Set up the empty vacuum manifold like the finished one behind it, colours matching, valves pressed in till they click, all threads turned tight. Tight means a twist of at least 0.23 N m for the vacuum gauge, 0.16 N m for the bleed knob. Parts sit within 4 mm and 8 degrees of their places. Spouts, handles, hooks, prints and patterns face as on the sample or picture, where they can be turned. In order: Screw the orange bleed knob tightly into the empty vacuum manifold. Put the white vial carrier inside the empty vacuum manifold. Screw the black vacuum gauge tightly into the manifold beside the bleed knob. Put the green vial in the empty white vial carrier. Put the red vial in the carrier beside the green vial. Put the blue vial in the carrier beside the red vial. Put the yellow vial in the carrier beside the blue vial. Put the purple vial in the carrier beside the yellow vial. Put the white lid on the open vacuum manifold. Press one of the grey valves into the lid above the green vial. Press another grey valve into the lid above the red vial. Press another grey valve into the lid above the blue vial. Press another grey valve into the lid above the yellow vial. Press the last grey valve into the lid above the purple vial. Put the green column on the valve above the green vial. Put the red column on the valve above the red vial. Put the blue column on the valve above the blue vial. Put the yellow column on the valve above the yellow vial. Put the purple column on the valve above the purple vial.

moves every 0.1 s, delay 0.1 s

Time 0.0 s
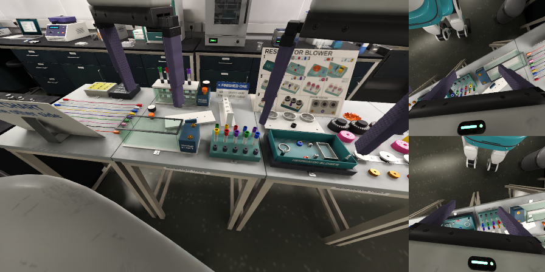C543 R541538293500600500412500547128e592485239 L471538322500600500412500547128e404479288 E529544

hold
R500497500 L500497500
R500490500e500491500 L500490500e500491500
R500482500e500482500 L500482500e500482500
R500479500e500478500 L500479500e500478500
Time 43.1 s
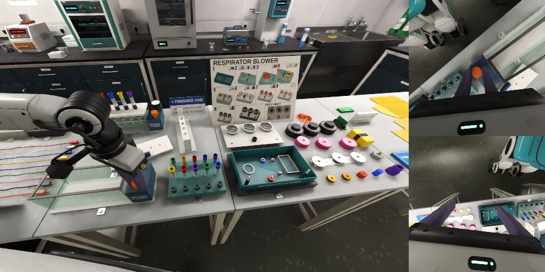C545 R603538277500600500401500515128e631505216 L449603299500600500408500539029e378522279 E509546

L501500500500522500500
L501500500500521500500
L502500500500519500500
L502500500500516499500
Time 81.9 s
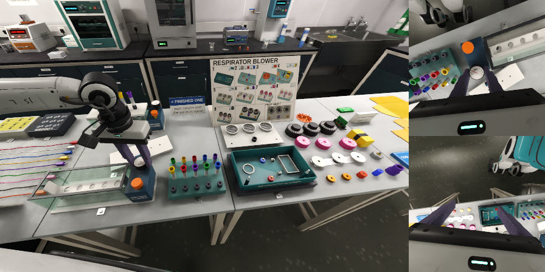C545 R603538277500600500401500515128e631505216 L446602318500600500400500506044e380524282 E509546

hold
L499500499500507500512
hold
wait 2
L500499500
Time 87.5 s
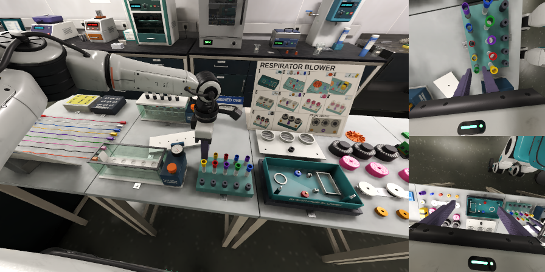C545 R603538277500600500401500515128e631505216 L500609334499600500487500401032e432520309 E509546

L500510500
hold
hold
L500499500
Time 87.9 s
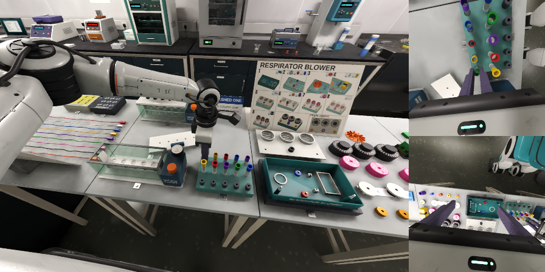C545 R603538277500600500401500515128e631505216 L500612334499600500487500401015e433523310 E509546

L500492500
L499481500
L498465500
L494452500
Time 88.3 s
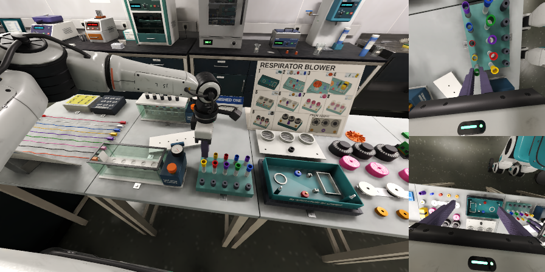C545 R603538277500600500401500515128e631505216 L500606334499600500487500401015e432521309 E509546

L483446499
L470449498e471473487
L456461497
L445475497
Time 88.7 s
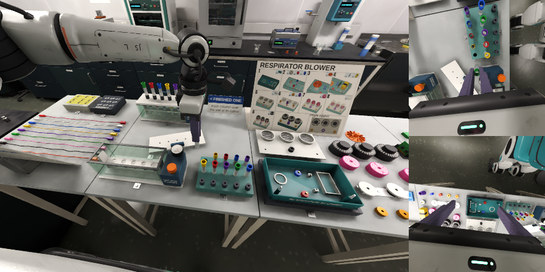C545 R603538277500600500401500515128e631505216 L490584334500600501487501401015e424510305 E509546

L439488497
L437497497
L436505497e451509473
L436510497e454513471
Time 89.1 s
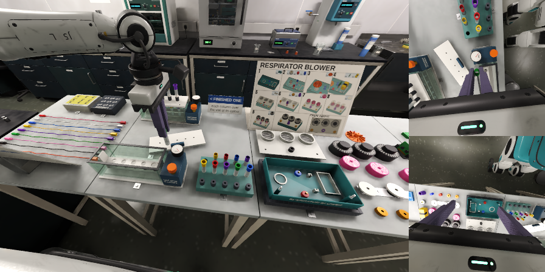C545 R603538277500600500401500515128e631505216 L464580332500600501487501401015e401509296 E509546

L437512497e458517470
L438513497e462517468
L438515497e467517467
L440517497
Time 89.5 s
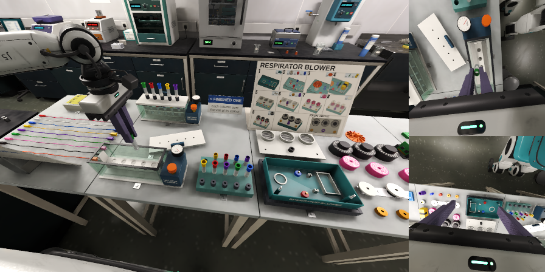C545 R603538277500600500401500515128e631505216 L436585330500600500487500401015e382516282 E509546

L445521498
L452524498
L470523499
L489518500
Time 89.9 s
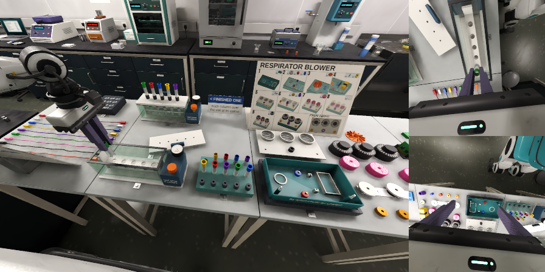C545 R603538277500600500401500515128e631505216 L413595329500600500487500401015e371525268 E509546

L498510500
hold
hold
hold
L500503501
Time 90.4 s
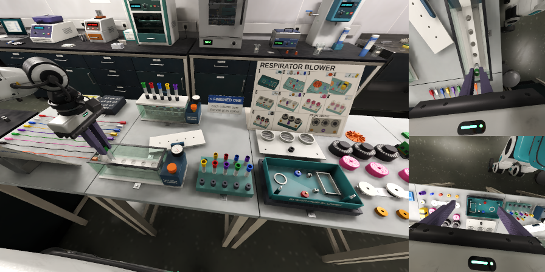C545 R603538277500600500401500515128e631505216 L412598329499600500487500401015e370527267 E509546

L500507501
L499511500
L500513500
L500518500
